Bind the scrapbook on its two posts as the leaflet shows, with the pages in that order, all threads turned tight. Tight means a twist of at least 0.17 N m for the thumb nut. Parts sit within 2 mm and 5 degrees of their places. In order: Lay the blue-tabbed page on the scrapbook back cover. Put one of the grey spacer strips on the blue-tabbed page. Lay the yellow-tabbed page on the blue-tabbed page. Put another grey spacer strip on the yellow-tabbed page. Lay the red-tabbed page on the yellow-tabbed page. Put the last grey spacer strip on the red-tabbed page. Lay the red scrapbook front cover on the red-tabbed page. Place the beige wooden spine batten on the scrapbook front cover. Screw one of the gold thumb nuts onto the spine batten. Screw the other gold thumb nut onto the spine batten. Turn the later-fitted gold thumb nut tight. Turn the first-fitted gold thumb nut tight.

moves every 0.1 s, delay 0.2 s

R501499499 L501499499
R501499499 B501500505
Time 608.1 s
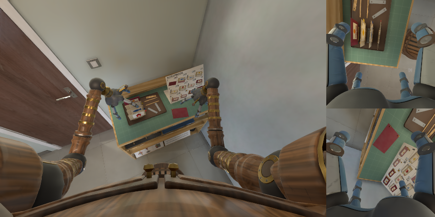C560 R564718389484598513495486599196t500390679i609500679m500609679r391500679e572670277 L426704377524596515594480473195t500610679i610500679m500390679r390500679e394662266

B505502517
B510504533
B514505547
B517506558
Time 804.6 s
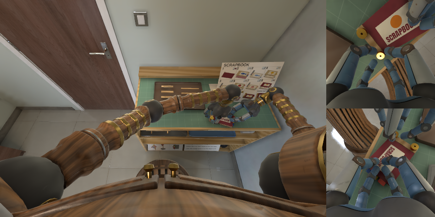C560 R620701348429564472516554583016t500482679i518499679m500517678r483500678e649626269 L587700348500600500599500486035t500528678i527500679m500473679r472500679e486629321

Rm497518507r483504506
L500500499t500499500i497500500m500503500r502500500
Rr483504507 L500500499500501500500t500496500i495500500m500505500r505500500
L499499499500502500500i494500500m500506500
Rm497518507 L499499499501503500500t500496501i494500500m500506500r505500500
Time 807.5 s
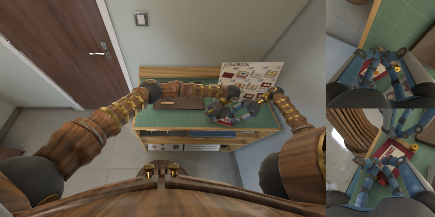C560 R620701348429564472516554583019t500482679i518499679m501520679r482500679e649626270 L587700348500600499412500547006t500513675i513500677m500487677r484502677e485609335

Rm493514506 L500502501501547500500
L500503501501547500500
L500503501500547499500e504493501
Rm493514505 L500503501500547499500
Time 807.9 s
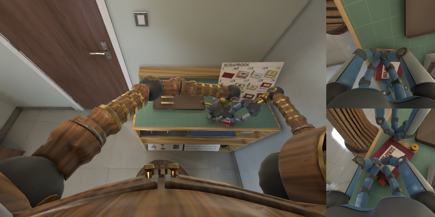C560 R620701348429564472516554583018t500482679i518499679m501519679r481500679e649626270 L587700348499600499466500594006t500513675i513500677m501487677r484501677e486605337

L501503501501548499500
Rm493513505r485506505 L501503500501548499500e504495501
L501503500501547499500
L501503500500547499500
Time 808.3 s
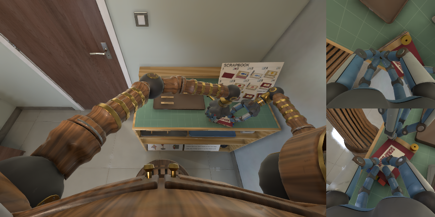C560 R621701348429564472516554583018t500482679i518499679m500519679r481500679e650626270 L587700349499600499537501593006t500513675i513500677m500487677r484501677e487602338

Rm493513505 L501503500500547499500e505495500
L501503499500545499500
Rr486506505 L501503499500529499500
Rm493512505 L501503499500511499500
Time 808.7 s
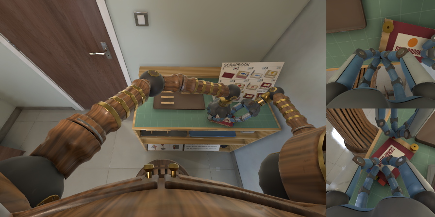C560 R621701348429564472517554583018t500482679i518499679m500519679r481500679e650626269 L587700349499600500589501546006t500513675i513500677m500487677r484501677e488599338

hold
hold
Rr487507505 L501501499t500483489
L501500499500496499500t500489492i478500484m500522484r523499484
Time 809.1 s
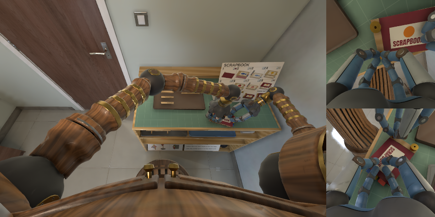C560 R621701348429564472517554583018t500482679i518499679m500519679r481499679e650626269 L587700349499600500596501529006t500513675i513500677m500487677r484501677e488599339

L501500499500479499500t500502499i496500495m500504495r506499495
L501500499500461500500t500512503i511500501m500489501r492499501e502504497
Rm493512504 L501499499500452500500t500514504i514500502m499486502r488499502
L501499499501451500500t500515505i514500504m499485504r487499504
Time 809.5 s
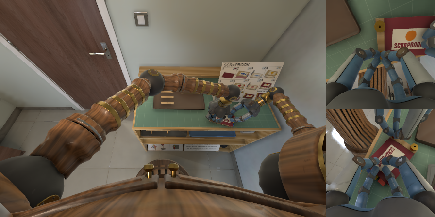C560 R620701348429564472517554583018t500482679i518499679m500519679r481499679e649626269 L587700349499600500583501555011t500515675i515500675m501485676r484500676e487600338

Rr488508504 L499500499501451500500t500505502i507500502m499493502r494500502e500506497
Rm492511504 L499499498500452499500i502500500m500499500
L499499499500452500500t500498500m500501500
Rr488508505 L499500499500452500500t500499499i499500500e503506496
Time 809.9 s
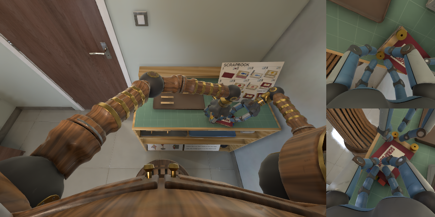C560 R620701348429564472516554583018t500482679i518499679m501519679r481499679e649626269 L587700349500600500523500597036t500528680i527500679m500472679r473500679e486603338

L500500499500452500500
L500500499500453500500
L499500499500453500500e502507496
L499499500500452500500
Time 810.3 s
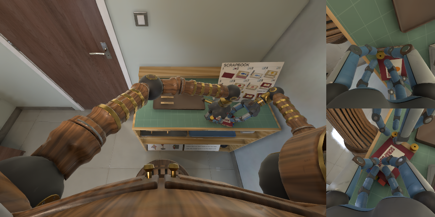C560 R620701348429564472516554583018t500482679i518499679m500519679r481499679e649626269 L587700348500600499452500588034t500527679i527500679m500473679r473500679e485606336

L500499499500452500500
Rm491510504r489509505 L499500499500452500500e503507496
L499500499500452500500
L499500499500453500500
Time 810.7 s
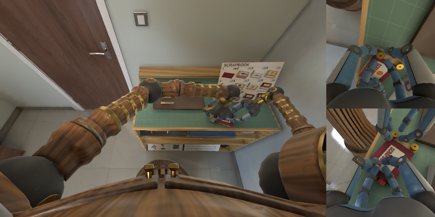C560 R620701348429564472516554583018t500482679i518499679m500519679r481499679e649626269 L587700348500600500405500532034t500527679i527500679m500473679r473500679e485609335

L499500499500453500500e503509494
L500499500500452500500
Rm491509504r489509504 L500500499500452500500e503507494
L499500499500452500500
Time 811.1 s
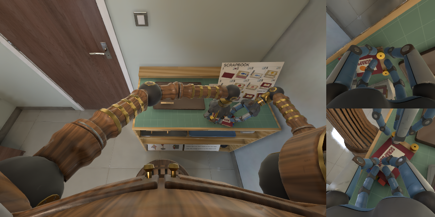C560 R620701348429564472516554583018t500482679i518499679m500519679r481500679e649626269 L587700349500600499408500461034t500527679i527500679m500473679r473500679e484614333

L499499499500453500500
L499499499500453500500e503508494
L499500499501452500500
L499500499501452500500
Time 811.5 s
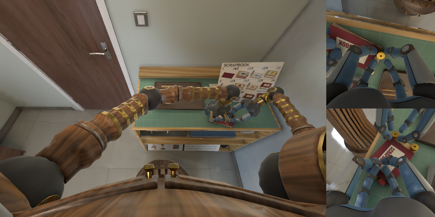C560 R620701348429564472516554583018t500482679i518499679m500519679r481499679e649626269 L587700349500600499458500409034t500527679i527500679m500473679r473500679e484618330

L499500499500452500500e504508493
Rm490508503r490510503 L499500500500452500500
L499499500500453500500
L499500498500453500500e504508492
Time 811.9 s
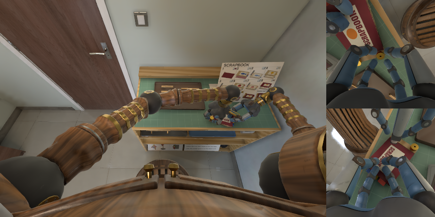C560 R620701348429564472516554583018t500482679i518499679m500519679r481499679e649626269 L587700349500600500530500405034t500527679i527500679m500473679r473500679e484622327

L500499499501452500500
L500499499501452500500
L499502499500453500500e505508491
L499503499500456500500
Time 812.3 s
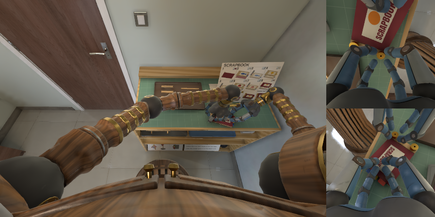C560 R620701348429564472517554583018t500482679i518499679m500519679r481499679e649626269 L587700349500600500586500450034t500527679i527500679m500473679r473500679e485627323

Rr491511504 L499501499500473500500
L500500499501491500500
Rm490508503
hold
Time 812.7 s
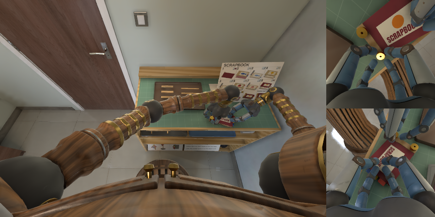C560 R620701348429564472517554583018t500482679i518499679m500519679r481500679e649626269 L587701349500600500600500490034t500527679i527500679m500473679r473500679e486629321

Lt500498500i497500500m500503500r504500500
L499499500500501500500t500496500i495500500m500505500r506500500
Rm489507503r491511503 L499499499500502500500t500496500i495500500m500505500r506500500
L499499499500502500500t500495500i495500500m500505500r506500499
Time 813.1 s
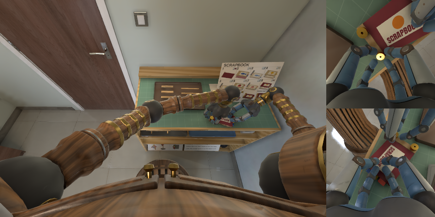C560 R620701348429564472516554583018t500482679i518499679m500519679r481500679e649626269 L587701349500600500599500489030t500525679i524500679m500475679r475500679e486629321

L499500499500503500500t500495500i495500500m500505500r506500499
Rr492511503 L499500500500505500500t500495500i495500500m500506500r506500500
L499499500500511500500t500495500i500500499m500501499r500500499
L499500499500527500500t500492495i486500492m500514492r514499492e501492507
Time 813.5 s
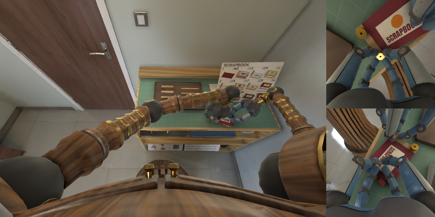C560 R620701348429564472516554583017t500482679i518499679m500518679r481500679e649626269 L587701349500600500599500484020t500520679i520500680m500480680r480501680e486629321

L500500499500542500500t500484489i473501483m501526483r527499482
L499500500500549500500t500477484i464501475m501536475r535499475
L499500499500550500500t500482488i470501479m501530479r531498479e501488509
Rm490508502r492512503 L500502499500550500500i473500481r528498481
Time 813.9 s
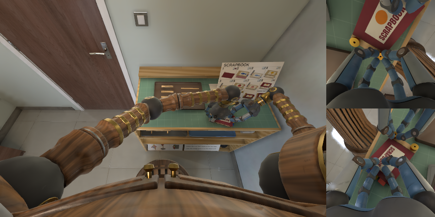C560 R620701348429564472517554583017t500482679i518499679m500518679r481500679e649626269 L587700349500600501575500434006t500512674i514500676m500486676r485502676e485626324

L500502499499550500500t500486490i472500480m500527480r529498479
L499502499499549500500t500485490i471500479m500528480r530498479e502489507
L499502499500549500500
Rm490507503 L499502499500548500500
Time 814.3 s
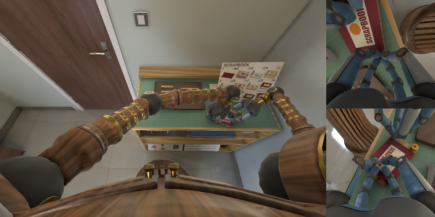C560 R620701348429564472516554583017t500482679i518499679m500518678r482500679e649626269 L587700349500600500509500400006t500512675i514500676m500486676r485502677e485621328

L499502499500548500500e503489506
L499502499500548500500
L499502499500548500500
L499503499499547500500e504491504
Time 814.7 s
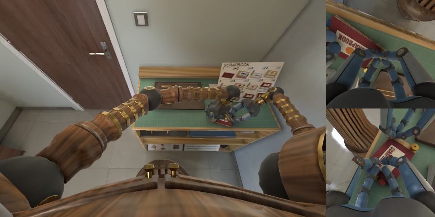C560 R620701348429564472516554583017t500482679i518499679m500518679r482500679e649626269 L587700349500600501439501420006t500512675i514500676m500487676r485503677e484616331

Rr492511504 L499503499499547500500
Rm491507504 L499503499500548500500
L499503500500548500500e504490503
L499503500500548500500
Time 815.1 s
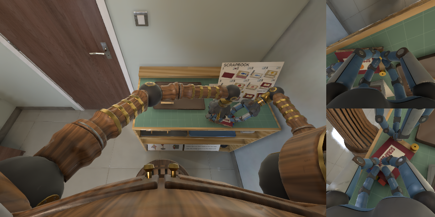C560 R620701348429564472517554583017t500482679i518499679m499518679r483501679e649626269 L587700349500600500402500481006t500513675i514500676m500487676r485503677e485612334

L499503500500548500500
Rm492509503r489509503 L499503500500548500500
Rm493510503r489508504 L499503500500548500500e505491502
Rr488508504 L499503500500548500500
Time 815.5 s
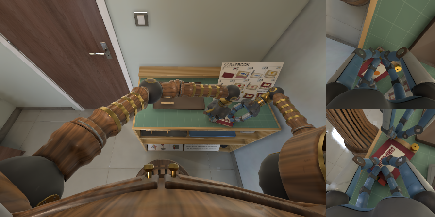C560 R620701348429564472517554583015t500482679i518499679m498516679r484502679e649626269 L587700349500600500415500552006t500513675i514500676m500486676r485503677e485609335

Rm494511504r488507504 L500503500500548500500
L500503500500547500500e505493500
Rr487506505 L500503500501547500500
Rm495511504 L500503500501548500500
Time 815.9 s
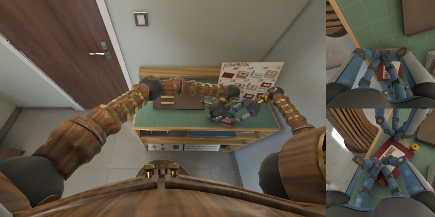C560 R620701348429564472517554583016t500482679i518499679m498517678r483502678e649626269 L587700349500600499471501596006t500513675i514500677m500486676r485503677e486605337

Rm496512505 L500503500500548500500e505494500
Rr487505505 L500503500500548500500
Rr486505506 L500503499500548500500
Rm497513505 L500503499500548500500e505495499
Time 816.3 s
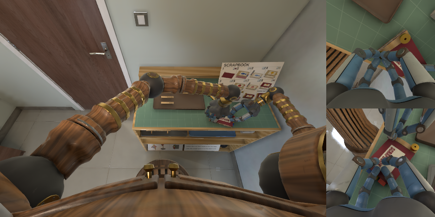C560 R620701348429564472517554583016t500482679i518499679m498517678r483502678e649626269 L587700349500600500543501590006t500512675i514500677m500486676r485503677e487602338

Rr486504506 L500503499500548499500e506490501
Rm497514506r485504506 L500503499501546499500e507486502
Rm498514506 L500503499501531500500
Rr485503507 L500503499500512500500
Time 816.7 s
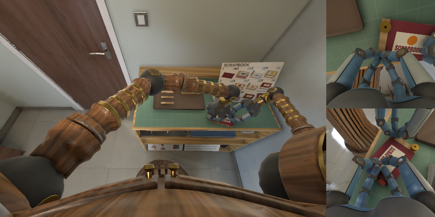C560 R620701348429564472517554583016t500482679i518499679m498517678r483502678e649626269 L587701349500600500592500540006t500512675i514500677m500486676r485503677e488597339

Rr484503507
Rm499515506r484502507
Rr483502507 Lm500528479r531497478
L500501498t500489492i477500484m500522484r524497483
Rm499516507 L500500498t500501499i494500495m500505495r507497494
Rr482502507 L500499498500484500500t500512503i509500501m500490501r492497500e503499499
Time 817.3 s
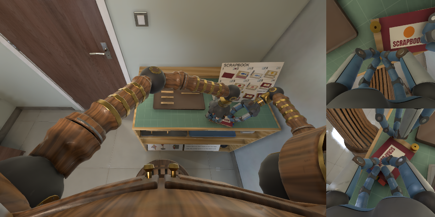C560 R620701348429565472517554583016t500482679i518499679m499517678r484501678e649626269 L587700349500600500596500529006t500513675i514500677m500486676r484503677e488597339

Rr482502507 L500499498500464500500t500514505i513500503m500487503r489497503
L500499499500454500500t500515505i514500504m500486504r487498504
Rr482503507 L499500499500452500500t500505501i507500502m500493502r493500502e502504497
Rr483504506 L499499500501452500500t500501500
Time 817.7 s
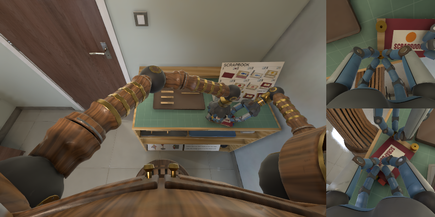C560 R620701348429564472517554583017t500482679i518499679m501518679r482499679e649626269 L586700348500600500580501561027t500524678i523500678m500477678r477500678e488597339

L500499499501453500500
Rm496514505 L499500498500453500500t500499500r501500500e502506497
L499500499500453500500
Rr484505506 L499499500500453500500
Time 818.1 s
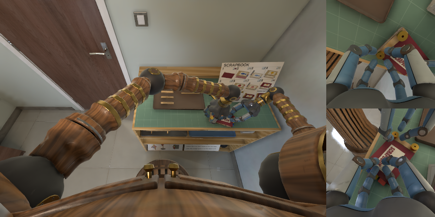C560 R620701348429564472517554583018t500482679i518499679m501519680r481499679e649626269 L587700348500600500519500598035t500527679i527500679m500473679r473500679e487599338

Rm495514505 L499500499500453500500e502505497
L500500499500453500500
L500500499500453500500
Rr484506505 L499500499500453500500e502506497
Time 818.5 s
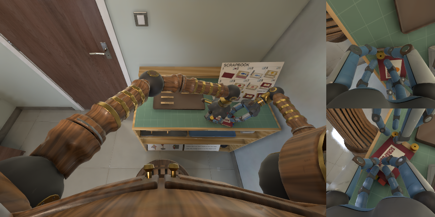C560 R620701348429564472517554583018t500482679i518499679m501519679r481499679e649626269 L587700349500600500449500586034t500527679i527500679m500473679r473500679e486601338

L499499499500453500500
Rm494514504 L499499499500452500500
L499500499500452500500e502506496
Rr485507506 L499500499500453500500
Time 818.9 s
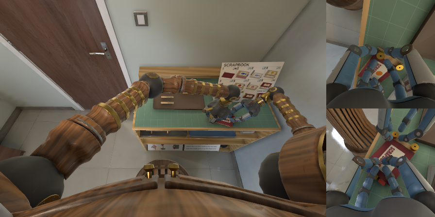C560 R620701348429564472517554583017t500482679i518499679m501519679r481499679e649626269 L587700348500600500405500530034t500527679i527500679m500473679r474500679e485605337

Rm494513505 L500499500500453500500
L499500499500453500500e502507496
L499499499500453500500
Rm494512505 L499499500500453500500
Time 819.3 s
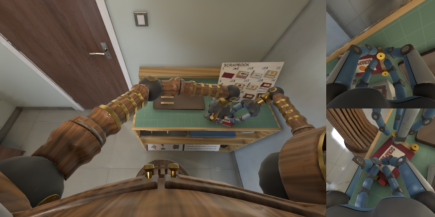C560 R620701348429564472516554583018t500482679i518499679m501519679r481499679e649626269 L587700349500600499409500459034t500527679i527500679m500473679r474500679e485608336

Rm493512505r486507506 L499500499500453500500e502508495
L499500499501453500500
L500499499501453500500
Rm493511505 L500500499500453500500e503508494
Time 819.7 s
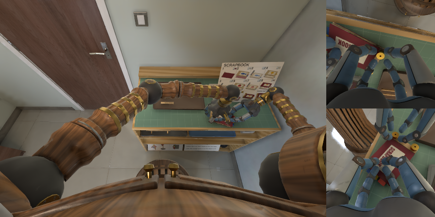C560 R620701348429564472516554583018t500482679i518499679m501519679r481499679e649626269 L587700349500600500459500409034t500527679i527500679m500473679r474500679e484612334

Rr486508506 L499500499500453500500
L499499500500453500500e502507495
Rm492511505 L499500498500453500500
L499499499501453500500
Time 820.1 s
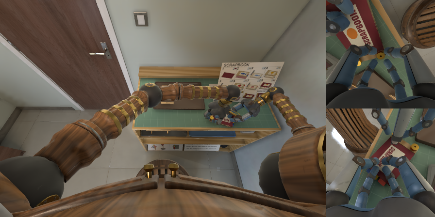C560 R620701348429564472516554583018t500482679i518499679m501519679r481499679e649626269 L587700349500600500530500405034t500527679i527500679m500473679r474500679e484615332

L499500499501453500500e503508494
Rm492510504r487508505 L500501499500452500500
L500502500500454500500
Rr487509505 L499502499501469500500e503505495
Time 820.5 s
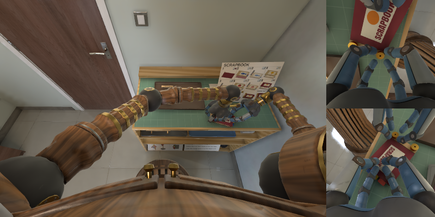C560 R620701348429564472516554583018t500482679i518499679m501519680r481499680e649626269 L587700349500600500586500449034t500527679i527500679m500473679r474500679e485620329

L499500499501488500500
Rr487509504
hold
Rm491510503r488509504 Lt500498500i498500500m500501500r501500500
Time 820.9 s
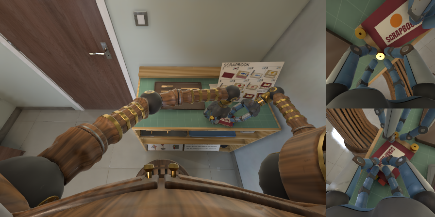C560 R620701348429564472517554583018t500482679i518499679m501519680r481499679e649626269 L587701349500600500599500484034t500527679i527500679m500473679r474500679e485621328

L499500499500501500500t500495500i495500500m500504500r505500500
Rm491509503r488510504 L499500499500502500500t500495500i495500500
L499499499500503500500t500495500i495500500m500505500r505500500
L500499500500503500500t500495500i494500500m500505500r505500500
Rr489510504 L500499500500504500500t500495500i494500500m500505500r505500500
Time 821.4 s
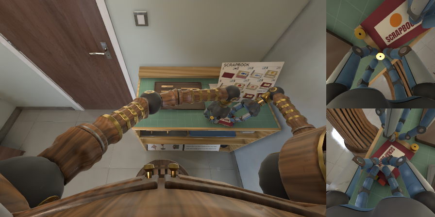C560 R620701348429564472516554583018t500482679i518499679m501519679r481499679e649626269 L587701348500600500598500481025t500521679i522500679m500477679r478500679e485621328

L499499499500508500500t500500499i499500500m500505500r505500500
L499500499500523500500t500496498i494500497m500505498r506500497
Rm490508503 L499500499500540500500t500487492i480501488m500518489r519500488e502491505
L499500499500548500500t500478487i468501479m501529480r530499479
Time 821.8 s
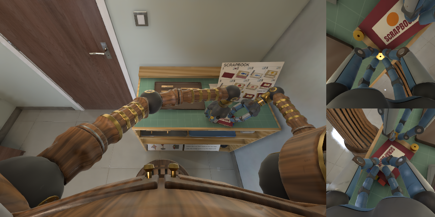C560 R620701348429564472517554583018t500482679i518499679m501519679r481499679e649626269 L587701349500600500593500464020t500520679i521499680m500480680r481501680e485620329

Rr490511504 L499500500500549500500t500476485i464502474m501533476r534499475e502489506
L499502499499549500500t500485491i473501482m500524483r527499482
L499502499499548500500t500485490i472501481m500525482r528498481e503490504
Rm490507503 L499502499500547500500t500484489i471501479m500527481r529498479
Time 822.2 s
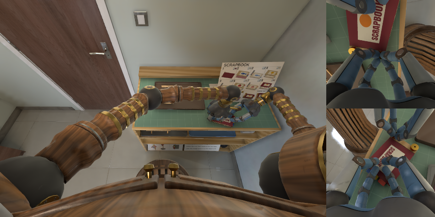C560 R620701348429564472517554583018t500482679i518499679m500519679r481499679e649626269 L587700349500600500544500410006t500512675i514499677m500486676r485502677e485616332

Rr491511504 L499503499500547500500m501527480r530498478
L499503499500547500500e504491503
L499503499500548500500
L499503499500548500500
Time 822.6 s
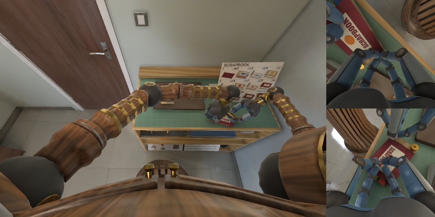C560 R620701348429564472517554583018t500482679i518499679m500519679r481499679e649626269 L587700349500600500473500404006t500512675i514499677m499486676r485502677e485612334

L499503499500547500500e505491503
Rm489506503r491512504 L499503499500547500500
L499503499500547501500
Rm489506502 L499503499500547501500e506493500
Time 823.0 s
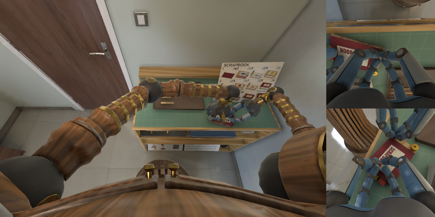C560 R620701348429564472516554583018t500482679i518499679m500519679r481499679e649626269 L587700349501600500416501446006t500512675i514499677m499486676r485502677e485608336

Rr491512503 L499503499500547500500
Rr491512503 L499503499500547500500
L499503499500548500500e505494500
L499503499500548500500
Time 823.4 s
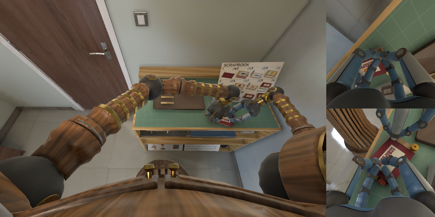C560 R620701348429564472517554583016t500482679i518499679m499518679r482500679e649626269 L587700349500600500401500515006t500512675i514499677m499486676r485502677e486605337

Rm492508503 L499503499500547500500
Rm493509503 L499503499500547500500e506495500
L499503499500547500500
Rm494510504 L500503499500547500500
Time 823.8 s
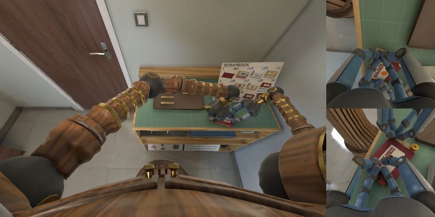C560 R620701348429564472517554583016t500482679i518499679m497517678r483501679e649626269 L587701349500600500437500577006t500512675i514499677m499486676r485502677e487602338

Rm495510504r489509503 L499503499500547500500e505495499
Rr489509504 L499503499500548500500
Rm496510505r489508504 L499503499500548500500
Rr488508504 L499503499500547500500e504497499
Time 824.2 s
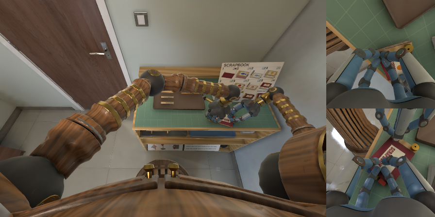C560 R620701348429564472517554583016t500482679i518499679m497517678r483502678e649626269 L587701349500600500504501600006t500512675i515499677m499486676r485502677e488599338

Rm497511505 L499503499500547499500
L499503499500547499500e504497500
Rm498512505r488507505 L499503499500547500500
L500503499500547500500
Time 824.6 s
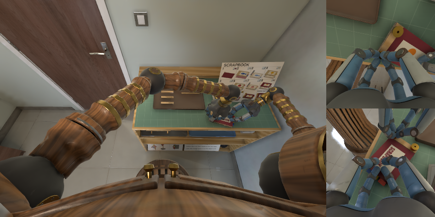C560 R620701348429565472517554583015t500482679i518499679m497516678r483502678e649626269 L587700349500600500569500572006t500512675i515499677m499486676r485502677e488597339

Rm499513506r487506506 L500503499500537500500e504499498
Rm499513506 L499503498500517500500
Rm500514506 L499503498500504500500
hold
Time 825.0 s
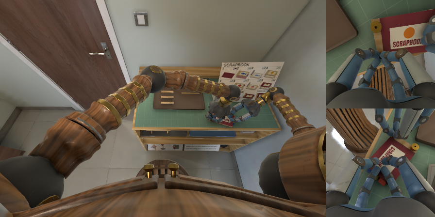C560 R620701348429565472517554583015t500482679i518499679m498516678r483502678e649626269 L587700349499600500596500528006t500512675i515499677m499486676r485502677e489595339

Rr485505506
Rm500515506 L499502499t500486490i473501481m501525482r527498481
L499500498t500497496i488501491m501511492r512498491
Rr484504506 L500499498500488500500t500510502i505501500m501494501r495498500e499513495
L500499498500469499500t500515504i512501502m501488503r488498502e495529492
L500499499500456499500t500515505i513501503m500486504r486498503e494535488
